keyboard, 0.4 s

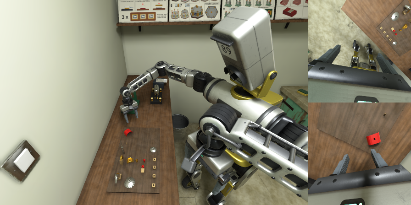R -174 709 747, 11 98 -14, -81 0 -59, 66. L 129 430 221, 0 100 0, -47 0 88, 110. Base. Camera 809, -2 61 80, 100 3 0

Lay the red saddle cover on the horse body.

R> a25 f25 s52 q5
